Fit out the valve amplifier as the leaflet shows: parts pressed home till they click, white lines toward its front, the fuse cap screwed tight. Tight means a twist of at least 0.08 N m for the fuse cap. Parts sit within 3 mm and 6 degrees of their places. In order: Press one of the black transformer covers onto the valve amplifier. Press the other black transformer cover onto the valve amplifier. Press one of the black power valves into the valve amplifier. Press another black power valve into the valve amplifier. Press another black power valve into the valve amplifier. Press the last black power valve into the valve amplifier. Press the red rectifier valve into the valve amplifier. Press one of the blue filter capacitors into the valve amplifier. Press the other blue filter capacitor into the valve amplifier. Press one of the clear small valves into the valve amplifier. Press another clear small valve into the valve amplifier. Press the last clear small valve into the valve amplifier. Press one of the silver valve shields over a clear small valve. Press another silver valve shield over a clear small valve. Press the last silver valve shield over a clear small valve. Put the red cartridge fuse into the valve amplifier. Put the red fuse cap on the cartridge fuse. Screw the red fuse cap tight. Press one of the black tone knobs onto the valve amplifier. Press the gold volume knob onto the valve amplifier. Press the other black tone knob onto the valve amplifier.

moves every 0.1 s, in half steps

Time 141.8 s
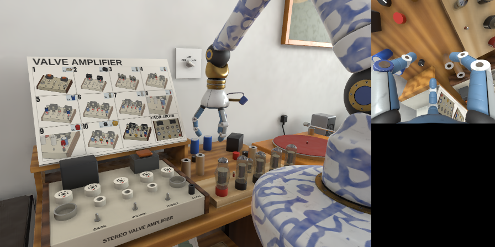C514 R526556438498600499440498420076t500454646i540522646m461523646e564441380

R562510587501486497500
R560510588501486497500
R561508590502486499500
R561508590502488499500
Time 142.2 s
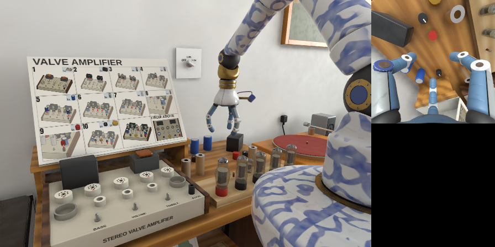C514 R539558459499600499450499414076t500454646i540522646m461523646e570449392

R558510588502490499500
R555510585503492501500
R552510578504494500500
R542518560
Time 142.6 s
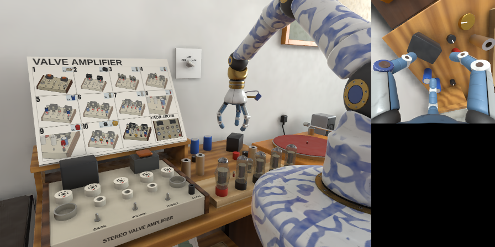C514 R550560476499600499455499411076t500454646i540522646m461523646e575460404

R530528542502498499500
R515528522
R507522506
R501514497
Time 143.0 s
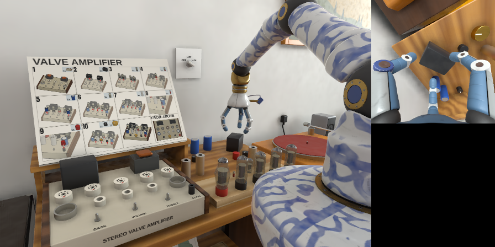C514 R556566485500600499456499410076t500454646i540522646m461523646e576468409

hold
R500502496
hold
hold
R500510494
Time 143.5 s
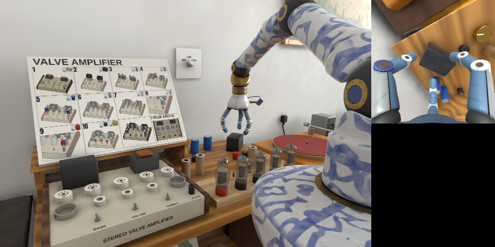C514 R555567485500600500456500410076t500454646i540522646m461523646e576468409

R500518494500502500500
R500520496
R500520496
R502518495
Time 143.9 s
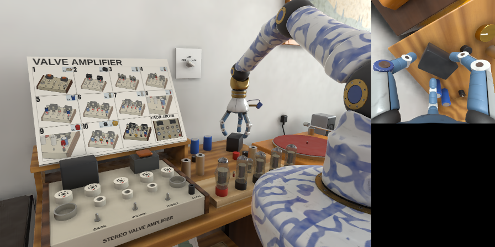C514 R555571485500600499455500411076t500454646i540522646m461523646e576470410

R502514495
R500510496
R500506496
hold
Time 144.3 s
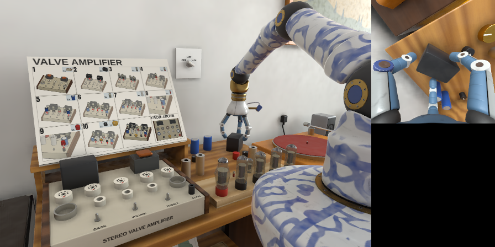C514 R555573485500600499455500411076t500454646i540522646m461523646e576471410

Rt500503500i498499500m502499500
Rt500505500i496498500m504498500
hold
Rt500505500i496498500m504498500
Rt500504500i496498500m504498500
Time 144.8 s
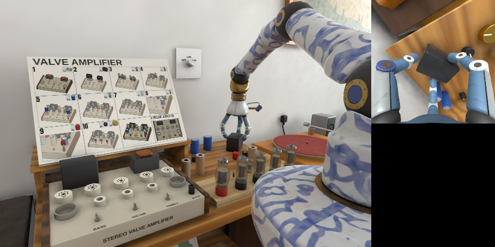C514 R555573485500600500455500411067t500459646i536521646m464521646e576471410

Rt500504500i496498500m504498500
Rt500504500i496498500m504498500
Rt500504500i496498500m504498500
Rt500504500i501501500m500500501
Rt500505499i493496499m507496498
Rt500518494i477487491m524486490
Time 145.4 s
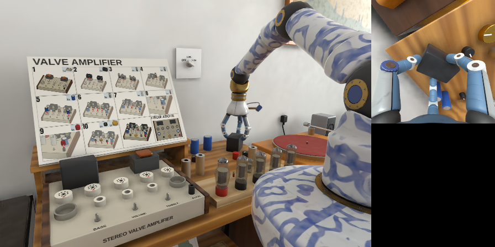C514 R555573485500600500455500411058t500465646i533519646m467519647e576471410

R502502495t500529488i462478480m538478479
Rt500532485i459477475m541477475
hold
Ri460479476
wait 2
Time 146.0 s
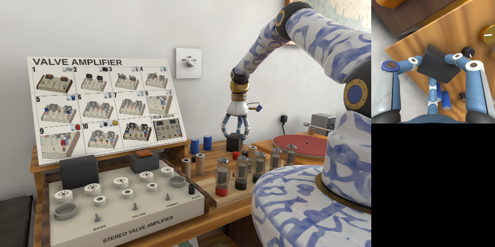C514 R555573485500600499455500411052t500468645i531517646m470517646e576471410

R500490496
R499476492
R497462482
R492452471501502502500
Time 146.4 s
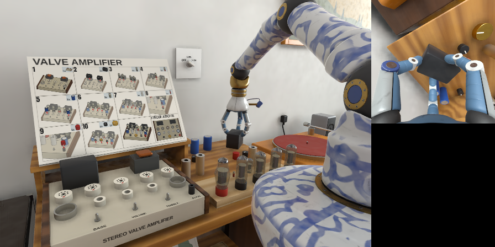C514 R554567483500600500455500411052t500468645i531517646m470517646e576467408

R482450451501506502500
R473454429500508500500i460479476m540479475
R464464413500512500500e465464467
R460472404498514501500
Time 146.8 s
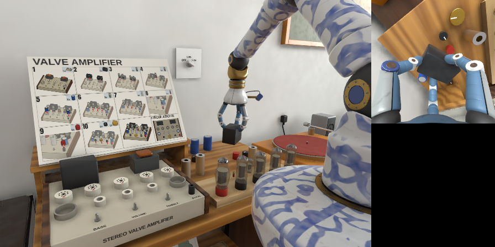C514 R548558467499600501448501414052t500468645i531517646m470517646e574453397

R458478398498516501500
R458480398498518501500
R456480399497518499500
R452480401497516499500t500529487m541480476
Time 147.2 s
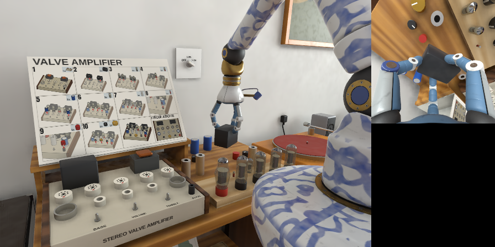C514 R538554446500600501438501422052t500468645i531517646m470517646e569442383

R446480406498516501500
R441478410498518501500
R432478415498518501500
R424476421498518501500
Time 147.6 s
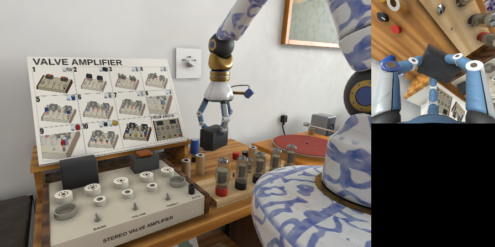C514 R524549427500600501428501431052t500468645i531517646m470518646e566435370

R419476430498518501500
R414476438498518501500i459480475m541479475
R408478450498516501500
R403478458498516501500
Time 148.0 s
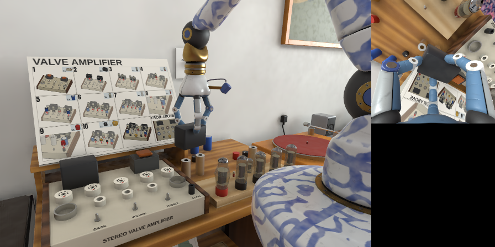C514 R505544415500600501419501441052t500469645i531517646m470517646e560434364

R400478463498516501500
R402476467499514503500
R408480471499512503500
R418486474499508503500
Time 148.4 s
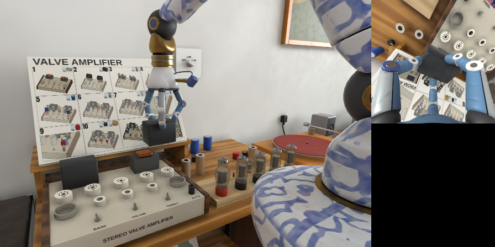C514 R483539408500600500413500450052t500469645i531517646m470517646e550438365

R437504478
R459518485501502502500
R479522491
R495520493
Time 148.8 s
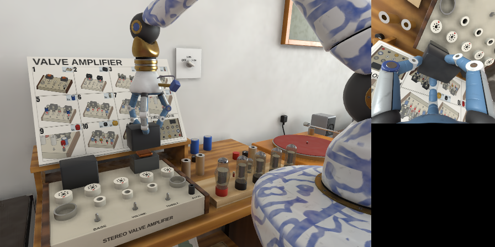C514 R475542405500600500413500451052t500469645i531517646m470518646e543442366

R503514497i459481475m541480475
hold
hold
R503500497
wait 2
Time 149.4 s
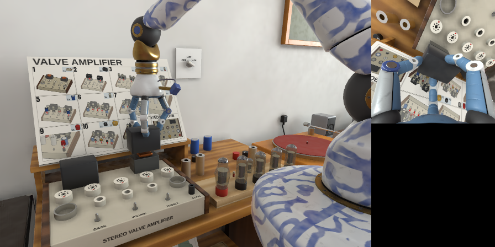C514 R475544405500600500413500451052t500469645i531518646m470518646e543442367

R501502497
R501504497
R503510497
R503516497
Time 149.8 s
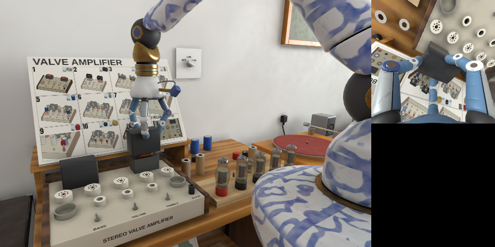C514 R475545405500600500413500451052t500469645i531518646m470518646e542443367

R501516497
R501514497t500528488i458480475m542481475
R503508497
R503504497
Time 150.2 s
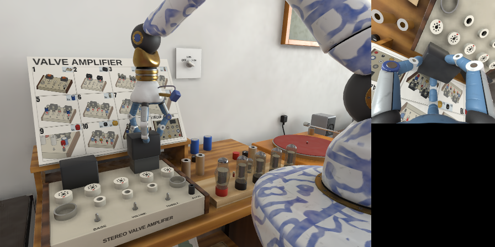C514 R475548405500600500413500451052t500469645i531518646m470518646e541444368

hold
hold
hold
R502502499498498501500
R502506499
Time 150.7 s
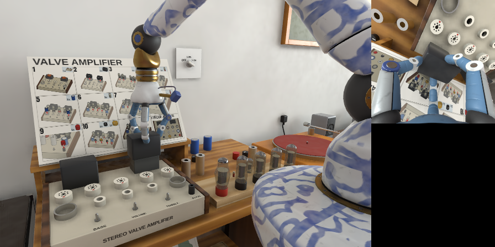C514 R475549406500600499413499451052t500469645i531518646m470518646e541444368

R501510497
R502510495
R503506497
Rt500527488i457481474m542480474
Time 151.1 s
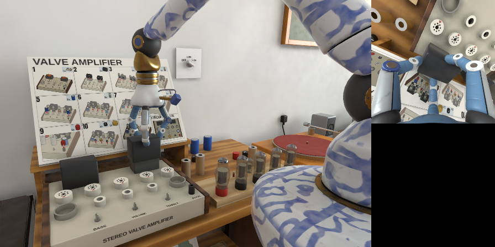C514 R475550406499600499413499450052t500469645i531518646m470518646e541445369

hold
hold
R501514497
R501528497
R501532497
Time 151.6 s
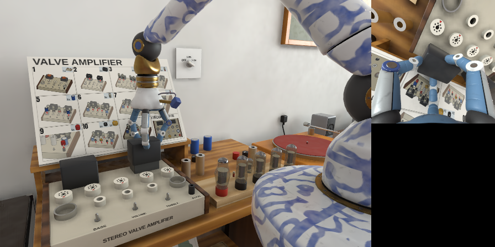C514 R475553406500600499413499451052t500469645i531518646m470518646e540446370

R503530497
R503526497
R503520497
R503518497
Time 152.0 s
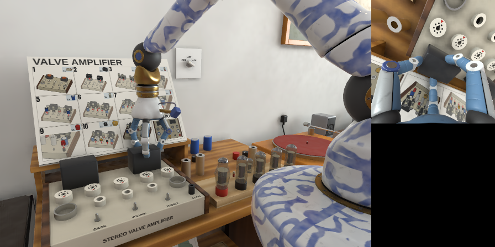C514 R475559406500600499413499451052t500469645i531518646m470518646e538448371

R501520497t500526488m542482475
R501524497
R501528497t500529486i461477477m539477476
hold
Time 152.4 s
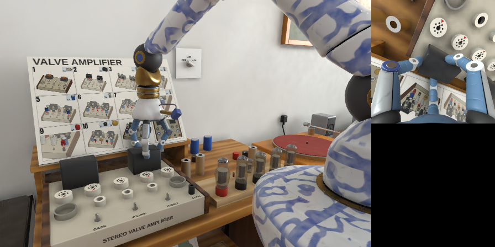C514 R475560406498600500413498450052t500470644i531518645m470518646e537448372

hold
hold
R500508496
R500494496
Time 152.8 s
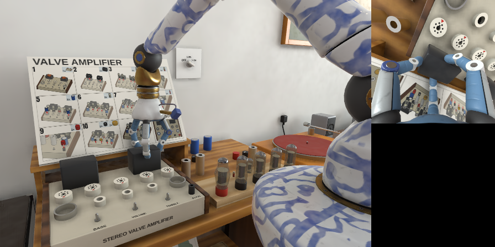C514 R475559406499600499413499451051t500470644i531516645m470518646e538448371

R502492495
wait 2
Rt500522491i469483485m531482484
Rt500508498i489494497m512493497
Rt500499500i500500501m500500501
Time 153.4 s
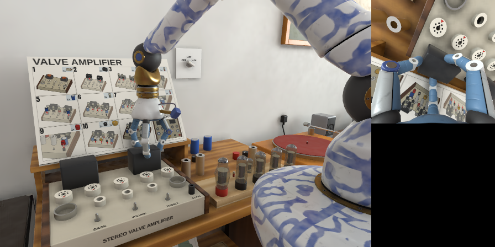C514 R475559406499600499413499451052t500469645i531516646m469518646e538448371

Rt500499500i501501500m499500500
R501496497t500499499i501501499m499501499
Rt500499499i501501499m500501499
Rt500497499i502502499m499502499
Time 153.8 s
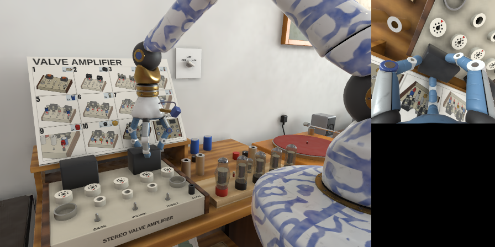C514 R475558406499600499413499451059t500465644i534518646m467519646e538447371

Rt500497500i502502500m498502500
Rt500498500m499501500
Rt500498501
Rt500497502i500501501
Rt500497502i500501501m499500501
Rt500497501
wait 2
R503488497t500506500i495498500m505497500e486516512
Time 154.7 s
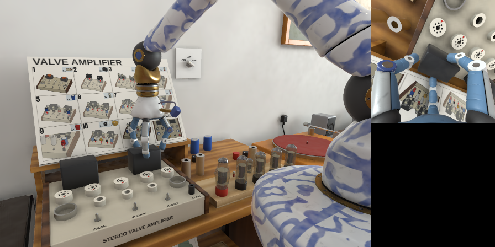C514 R475558406499600499413499451066t500459646i535520647m465520647e538447371

R505472496501502502500t500512500i490495500m510494500
R517466493500512500500i490494500m510494500
R529468492500524500500t500507498i489494497m511494497
R541478489500540500500t500501500i499499500m502499500
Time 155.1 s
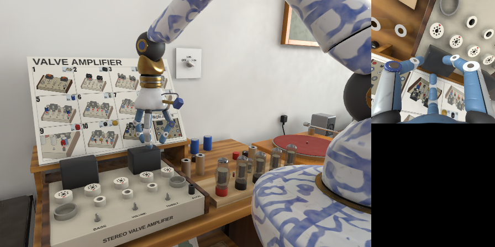C514 R478553405499600499410499456045t500470646i527515647m473515647e542443367

R548488486497556499500t500504499i495497498m506497498
R551494487497574499500t500513496i484491494m516491493
R551496487499588498500t500499501i501500501m500500501
R551498487499594498500t500505499i492496498m507496498
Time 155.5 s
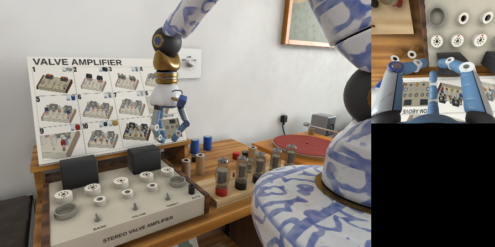C514 R489550403499600499401499512021t500479644i515509643m485509643e547438361

R551498487499596498500t500493503i509505504m490505504
R552498489498598501500
R551498487498598501500
R551498487499596498500
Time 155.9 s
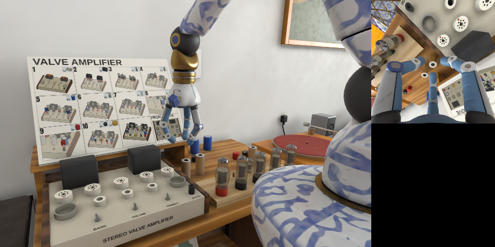C514 R499549402498600499429499570036t500473646i522513646m478512646e552434355

R551498487499596498500
R551498487499596498500m500501500
R551498487499598498500
R551498487499598498500
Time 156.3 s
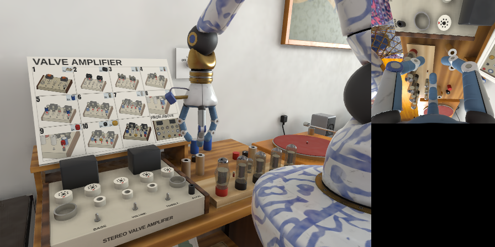C514 R511549399499600500504500600040t500472647i524514647m476514646e557431351

R553496487500596500500
R553496487500596500500
R553498487499598498500
R551498487499598498500
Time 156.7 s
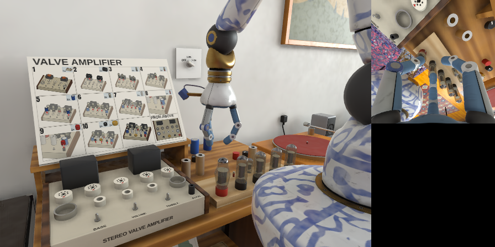C514 R523548397499600500571501571040t500472647i524514647m476514646e564428347

R551496487499594498500
R553496487500584500500
R552500485500574500500
R548508486499556498500
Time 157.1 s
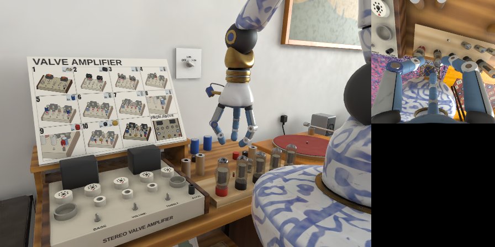C514 R534548395499600500599501513040t500472647i524514647m476514646e572427344

R540516488499538498500
R527520491499520498500
R515518494
R505512496502502499500
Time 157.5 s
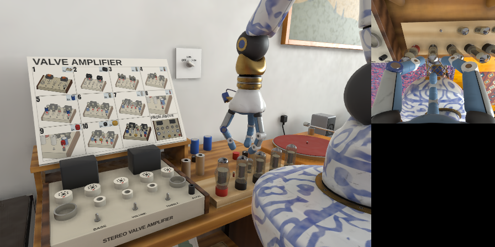C514 R540552394499600499600501495040t500472647i524514647m476514646e572427345

R502506495
hold
hold
hold
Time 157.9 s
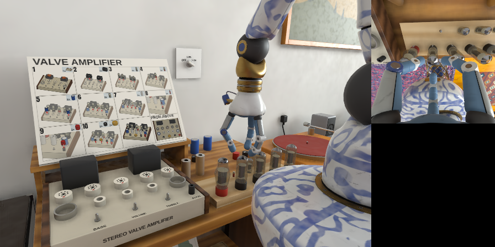C514 R540553394499600500600501495040t500472647i524514647m476514646e571427345

R501506493
R501516491
R501524493
R500530496
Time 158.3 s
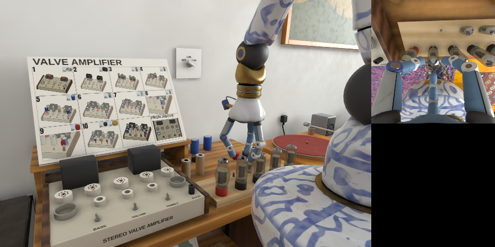C514 R540557393500600500600500495040t500472647i524514647m476514646e567428347

R501534497
R503534497e428526536
R503526497e439524532
R501518497t500503500i497499500m502499500e454520530
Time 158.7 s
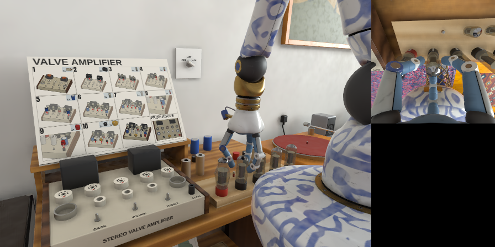C514 R540565394500600500600500495040t500472647i524514647m476514646e558430350

R501510497t500505500i495497500m504497500e464518528
R501504497t500505500e471514523
Rt500505500i495497500m504497500e474514521
R501500497t500505500i495497500m504498500
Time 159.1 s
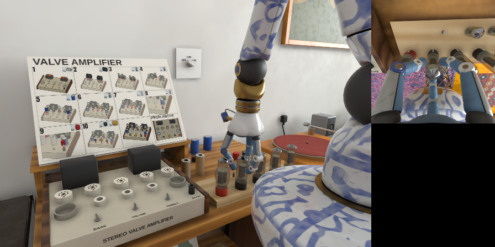C514 R540566394499600500600501495029t500478647i519511647m480511646e557431352

Rt500501500i499500500m504498500
Rt500501499i498499499m501500500
Rt500510495i486492493m512493494
Rt500520490i475485485m522487486
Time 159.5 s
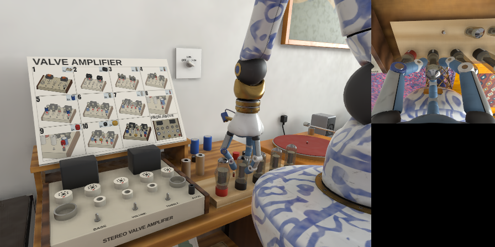C514 R539566394499600500600501495026t500479646i518511647m482510646e557431352

R503498497t500519491
R503490497i477486486
R501482497
R501472497m521489488
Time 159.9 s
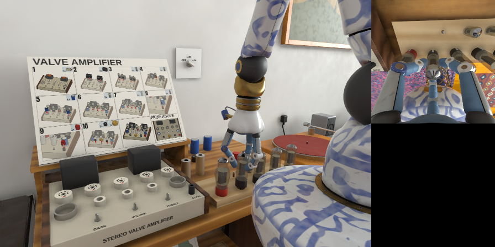C514 R540563393499600500600501495025t500480646i517511647m482510646e559430350

R502462495
R502450495
R502440495t500519491i476485485m522488487
R502430495499500498500t500521489i473483482m525486484
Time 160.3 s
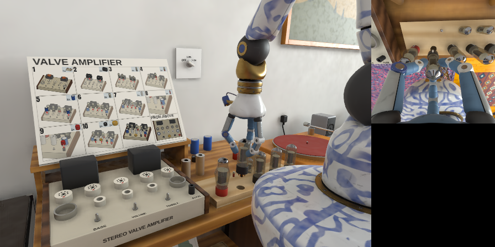C514 R540552393499600500600501495025t500480646i517511647m483510646e570427345

R500422496t500523488i471482479m528484481
R497418493499498498500t500524487i469481478m529484480
R492420490499496498500
R472436485499486498500
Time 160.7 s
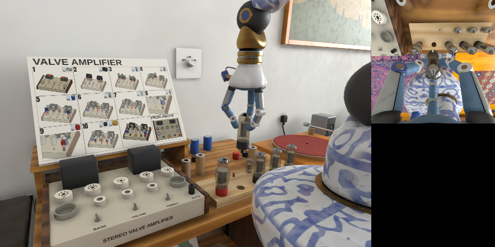C514 R538535393500600501600500498024t500480646i517511646m483510646e588426340

R448456478499474498500
R426476472497454499500
R413490469498434501500
R406502467500418500500
